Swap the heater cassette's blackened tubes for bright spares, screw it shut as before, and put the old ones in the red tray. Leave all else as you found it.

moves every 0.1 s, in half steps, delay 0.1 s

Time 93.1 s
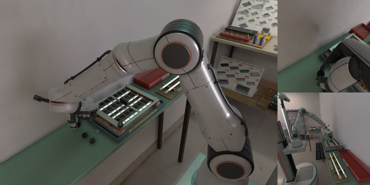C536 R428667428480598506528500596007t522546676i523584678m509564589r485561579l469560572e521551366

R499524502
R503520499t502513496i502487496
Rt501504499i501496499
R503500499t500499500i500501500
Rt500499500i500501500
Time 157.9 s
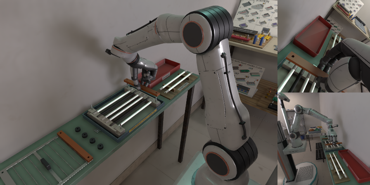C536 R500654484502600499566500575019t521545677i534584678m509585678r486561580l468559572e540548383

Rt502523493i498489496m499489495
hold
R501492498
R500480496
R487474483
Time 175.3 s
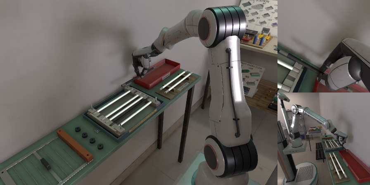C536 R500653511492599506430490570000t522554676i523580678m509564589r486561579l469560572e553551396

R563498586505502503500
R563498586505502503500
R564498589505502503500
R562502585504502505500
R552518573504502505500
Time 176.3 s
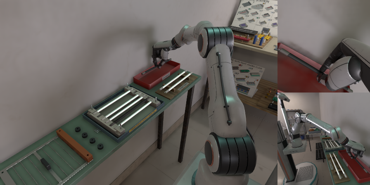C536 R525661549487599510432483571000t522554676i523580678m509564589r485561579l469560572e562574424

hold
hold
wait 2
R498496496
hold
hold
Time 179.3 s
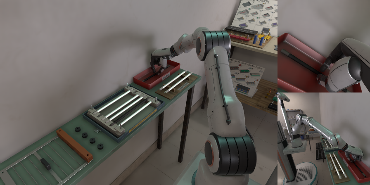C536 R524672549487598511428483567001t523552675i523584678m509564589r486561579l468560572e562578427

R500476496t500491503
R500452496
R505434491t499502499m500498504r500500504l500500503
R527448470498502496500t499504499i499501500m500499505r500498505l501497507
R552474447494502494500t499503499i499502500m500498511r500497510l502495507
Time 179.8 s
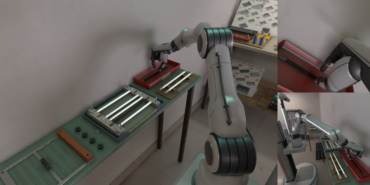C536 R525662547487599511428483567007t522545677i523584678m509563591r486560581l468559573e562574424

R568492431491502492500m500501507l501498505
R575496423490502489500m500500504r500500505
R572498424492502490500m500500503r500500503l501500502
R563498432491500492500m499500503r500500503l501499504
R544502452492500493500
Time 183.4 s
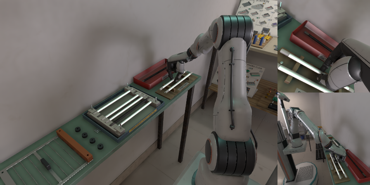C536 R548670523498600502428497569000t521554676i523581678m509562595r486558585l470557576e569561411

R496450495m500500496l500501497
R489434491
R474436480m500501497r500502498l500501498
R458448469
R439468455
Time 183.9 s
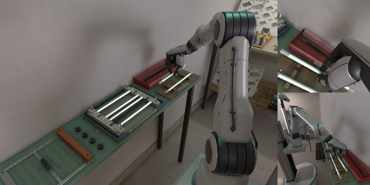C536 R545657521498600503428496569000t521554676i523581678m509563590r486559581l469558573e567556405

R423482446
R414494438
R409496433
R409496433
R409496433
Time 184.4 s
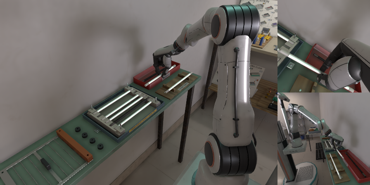C536 R525653507498600503428497569000t521554676i523581678m509563589r486560580l469559572e560548392

R409498433
R411498434
R409498433
R409496433
R411498434
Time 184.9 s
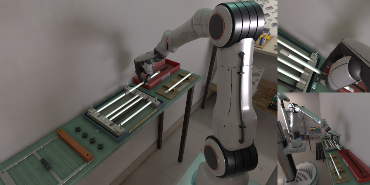C536 R500653489498600503428497569000t521554676i523581678m509563589r486560580l469559572e555544380

R412498437
R415498439
R422500443
R440510456
R456524467
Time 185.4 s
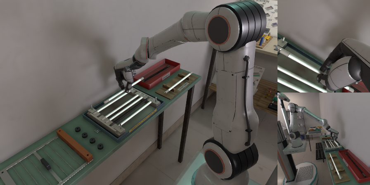C536 R477653472499600503428497569000t521554676i523581678m509563589r486560580l469559572e552543373

R473536479
R485542486
R493538491
R499530497
R501516498
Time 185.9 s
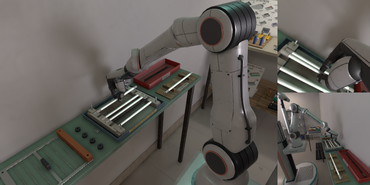C536 R470663467498600502428497569000t521554676i523581678m509563589r486560580l469559572e548544376

hold
hold
hold
hold
R502498501
R503498502
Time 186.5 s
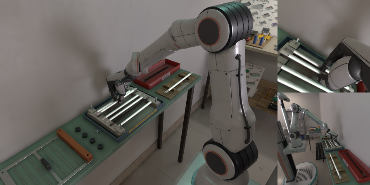C536 R470665467498600502428497569000t521554676i523581678m509563589r486560580l469559572e547544377

hold
hold
hold
R503500499
R504502500502502501500
R504506500
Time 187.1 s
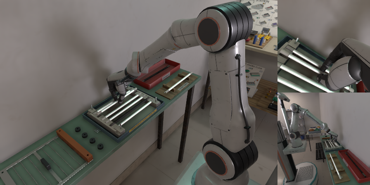C536 R470665467498600503428497569000t521554676i523581678m509563589r486560580l469559572e547544377

R503508499
R501510498
R501510498500498500500
R499504497500500500500
R499500497500504500500
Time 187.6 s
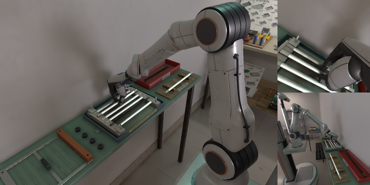C536 R470668467498600503428496569000t521554676i523581678m509563589r486560580l469559572e547545378

R499498495t501512497i502485495m500501500r499501499
R499496497500500500500
R501496498500498500500
hold
hold
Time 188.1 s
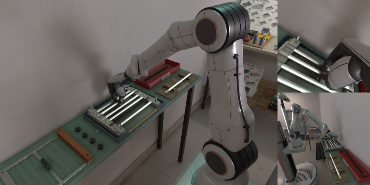C536 R470668467498600503429496570000t521554677i523581678m509564589r485561579l469559572e546545378

Rt502510497i502489496
R501498498t501503499i501496499
Rt500499500i500501500
Rt500498500i500501500
Rt500498500i500502500
Rt500496500i499503500
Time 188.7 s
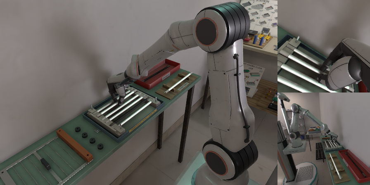C536 R470668467498600503429496570000t521553676i523582678m509564589r485561579l469559572e546545378

Rt500495500i499505500
Rt500494501
Rt500493501i499506500
Rt500492502i499506501r501500500l499500500
Rt500491502i499507502
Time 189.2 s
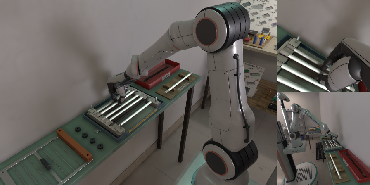C536 R470668467498600503429496570000t521553675i523582676m509564589r485561579l469559572e547545378

R497496494t500490502i498508502
R492496486t500489502
R488496481i498508502
R488498481t500491502i498507501r499500500l501500500
R488494481
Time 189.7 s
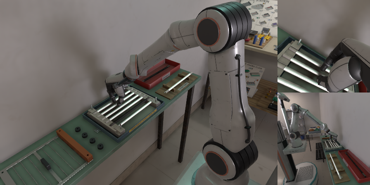C536 R468667465498600503429496570005t520549676i522587678m509564589r486561579l468559572e547544376

R489492484i499505501
R490488485t501493502i499503501
R493484489t501495502i499501501
R497480494i500497500
R504478498t501501500i501494499m500499502r500499502l501499502
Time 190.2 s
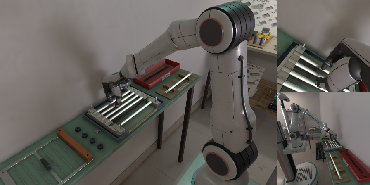C536 R465664462498600503429496570015t521542678i521592679m509564589r486561579l468559572e547544374

R522476490t500505499i501494499m500501505r500496505l502497504
R543478481t500510498i501494499m499498516r500496514l502497513
R566486474500498500500t500509499i501494500
R578496469i500495500
R576502470t500504499i500497499m500500502r500501502l500500501
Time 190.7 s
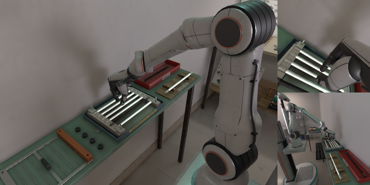C536 R476659457498600503428496570000t521551677i523583678m509562604r486556593l470555584e554541367

R564506475t500501500i500498500m500500501l501500500
R539514486
R517518494
R507514500
hold
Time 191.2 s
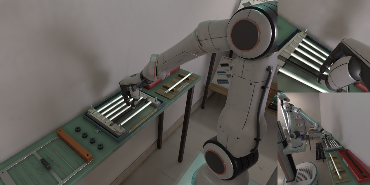C536 R487662453497600503428496570000t521552677i523580678m509562606r486557593l470556584e560540359

hold
hold
R501512498
R501524498
R501532498
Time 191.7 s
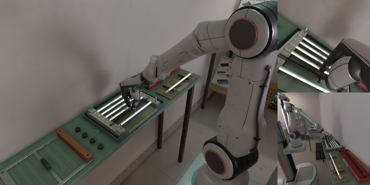C536 R487664453498600503428496569000t521552677i523580678m509562606r486557593l470556584e559540360

R501532498
R501530498
R503524499
R504522498498498499500
Rt500499500
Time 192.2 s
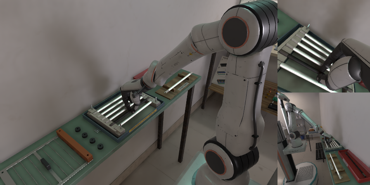C536 R487669453497600503428496569000t522554676i523581679m509562606r486557593l470556584e557541364

R501520498498500499500
Rt499497500
Rt499497501
Rt499500500i500496499
R500518496t500508498i501489496m500500497r500500497l500500498
Rt501515495i503482493m500499495r500500496l500500496
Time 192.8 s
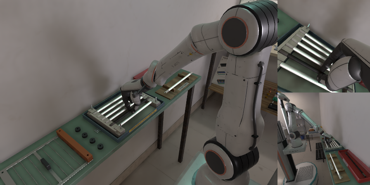C536 R487669453497600503428496569000t522554676i523581678m509562606r486557593l470556584e557541365

Rt502518494i504479492r500500496l501500496
Rm500500495r500500496l501501496
R501514498m500500495r500500496l501501496
R499510497r500501496
R499506497m500500496r500501496l500501497
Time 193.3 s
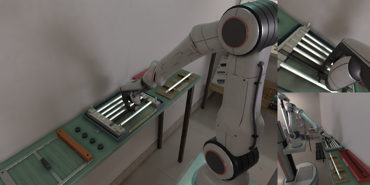C536 R487669453497600502428496569000t522555676i524580678m509562599r486557587l470557579e557541365

R499502497m500500496r500501496l500501497
R501498498
R501494498m500500496r500501497l500501497
R500492500
R500488500m500501497r499502498l500501498
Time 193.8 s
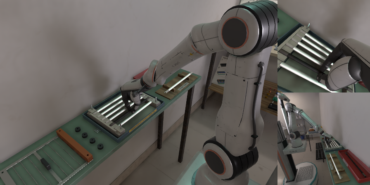C536 R487669453498600502428497569000t522554676i524581678m509562593r486558582l470558574e557541364

R500486500
R501486498m500502498r499502498l500501499
R501484498
R500482500
R500482500
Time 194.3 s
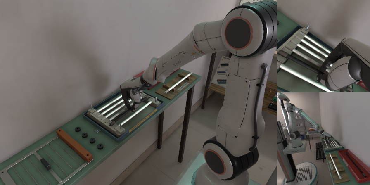C536 R487666453498600502428497569000t522554676i524580678m509564590r486560580l469560572e558541362

R500484500
hold
hold
hold
hold
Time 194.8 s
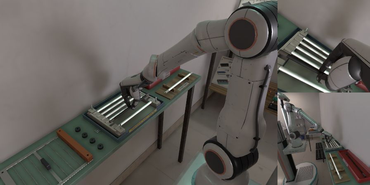C536 R487663453498600502428497569000t522554676i524580678m509564590r486560579l469560572e559540361

hold
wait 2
R500486500
R501470505
R512454528
R525452552
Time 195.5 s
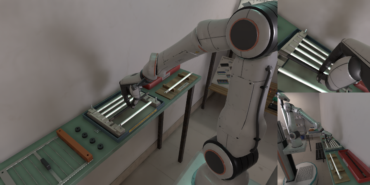C536 R487660453498600502428497569000t522554676i524580678m509564590r486560579l469560572e560540359

R538466578
R545488594
R549500603500502500500
R549500603
R548498600
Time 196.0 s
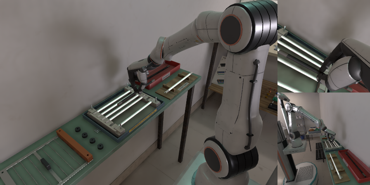C536 R496653474498600502428497570000t522554676i524580678m509564589r486560579l469560572e557541369

R546500599
R548500600
R550498601
R546498599502502501500
R547498602
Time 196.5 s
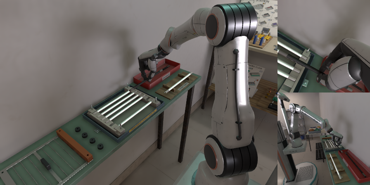C536 R509653502498600501428498570000t522554676i524580678m509564589r486560579l469560572e556548390

R548500600504502500500
R547498597504502500500
R545496598
R545500598
R541518584503502499500
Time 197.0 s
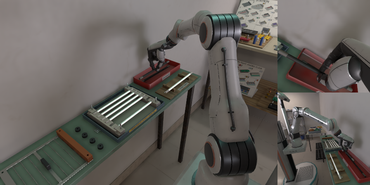C536 R521653530498600501429497570000t522554676i524580678m509564589r486560579l469560572e559561411

R531534565
R515536537
R506528513
R498512499
hold
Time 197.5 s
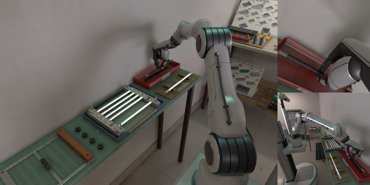C536 R529661545498600501429498571000t522554676i524580678m509564589r486560579l469560572e561574424

hold
hold
hold
Ri502481493r500501500
R500496496
hold
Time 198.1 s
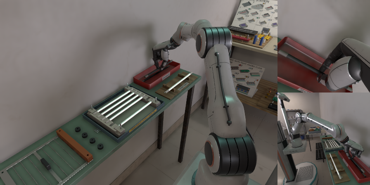C536 R528662545498600502430497571000t522554676i523580678m509564589r486560579l469560572e561574424

R500496496
hold
hold
R499500497500498500500
R500508496500496500500
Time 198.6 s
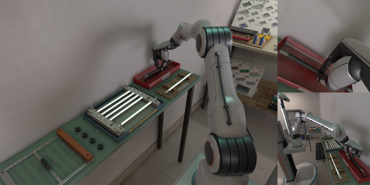C536 R528662545498600502430497571000t522554676i523580678m509564589r486561580l469560572e561573423

R500520496500496500500
R502530497
R499536497
R499536497
R500528496502500501500
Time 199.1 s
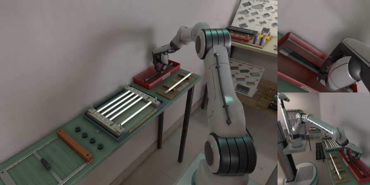C536 R528668545498600502428497569000t522554676i523580678m509564589r486561580l469560572e561576425

R502518497t502515495i503485495
R501508498t501505499i501495499
R499506497t500499500i500501500
Ri499501500
Rt499498500i499502500
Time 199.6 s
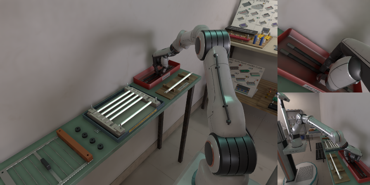C536 R528672545497600503428496569000t522553676i523581679m509564589r486561580l469560572e561577426

Rt500497500i500502499
Rt500496500i500503499
Rt500495500
Rt500494501
hold
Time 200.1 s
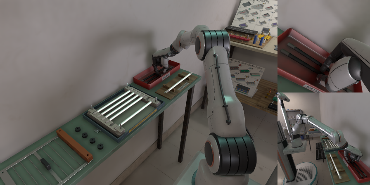C536 R528672545497600503428496569000t522552675i523584678m509564589r486561580l469560572e561577426

Rt499494502m500498516r500496514l501496513
Rt500500501i500496499m500498515r500496513l501496511
Rt500507498i501490497m500499508r500498507l501498506
Rt501512496i502485495m500500495r500501496l501501496
Rt499494502i499505502m500500502r500500502l501500502
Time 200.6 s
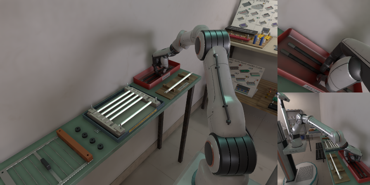C536 R528672545498600503428496569000t522552675i523581677m509562603r486557591l469556583e561577426

Rt499492503i498508503m500499505r500500503l501499504
Rt499490503i498509503m500499505r500501504l500499505
Rt499490503i499504501m500500502r500500502
Rt499490502i500502500
hold
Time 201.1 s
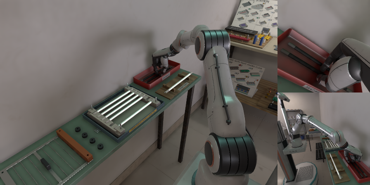C536 R528672545497600503428496569001t522551676i522586679m509561605r486558593l470555584e561577426

R503502495t499491501i500499499
R502490497
R500472496i500499500
R499448497t501501500
R509442489t501505499
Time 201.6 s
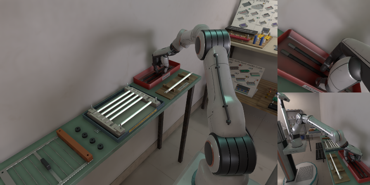C536 R528670545498600502428497569010t520542677i522585678m509562605r486557593l470555585e561576426

R525454473t501506499
R546474453t501503500i500501500
R562490437t500501500
R569498429
R573500427
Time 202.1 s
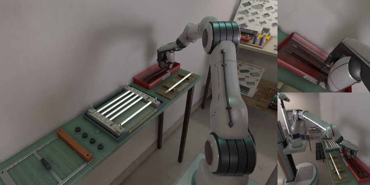C536 R537661536498600503428496569006t521547677i522586678m509562605r486557594l470555585e565566417

R568498431
R564500435
R547500451
R531500467
R517500480497502498500
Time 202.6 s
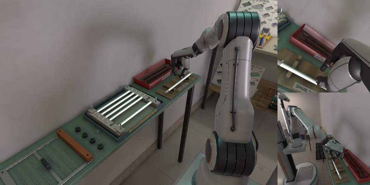C536 R554661520497600504428495569006t521547677i522586678m509562605r486557594l470555585e570556405

hold
R499498497498500499500
hold
hold
R498508496
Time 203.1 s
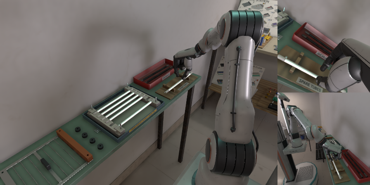C536 R556661517498600503429496570006t521547677i522586678m509562605r486557594l470555585e571555404

R496518495500498500500
R496528495
R497530498
R498526499
R499520497
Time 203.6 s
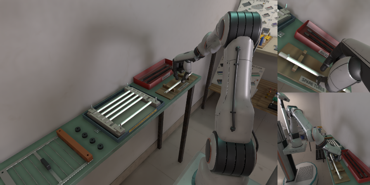C536 R555667517498600502428497569006t521547677i522586678m509562605r486557594l470555585e571557406

R499510497
hold
hold
Rt500503500i500496500
Rt500505500i501494500
Rt500505500
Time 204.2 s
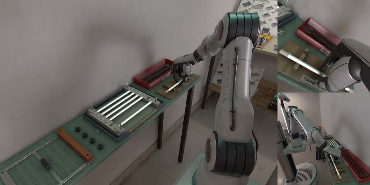C536 R555670517498600502428497569005t521547677i522586679m509562605r486557594l470555585e571558407

Rt500505500i501494500
Rt500501499i500498499
Rt500506498i500493498m500500499r500500499l500500499
Rt501511496i502488495m500500495r500500496l501500496
Rt501516495i502485495l501501496
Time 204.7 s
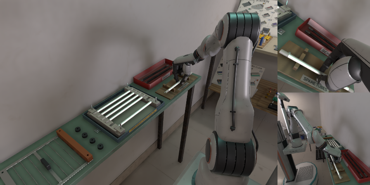C536 R555670517498600502428497569000t521551677i523580678m509562605r486557593l470555585e571558407

Rm500500495r500500496l501501496
Ri502486495m500500495r500500496l501501496
Rr500500496
Rm500500496r500501496l501501497
Rm500500496r500501496l500501497
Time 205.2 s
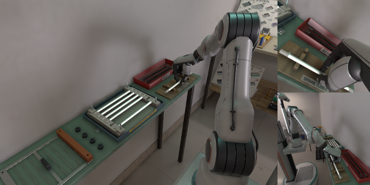C536 R555670517498600502428497569000t521552676i523579678m509562597r486557587l470557578e571558407

R499496497
R499484497m500500496r499501496l500501497
R499470497m500500496l500501497
R496450495
R490438489m500501497r500502498l500501498
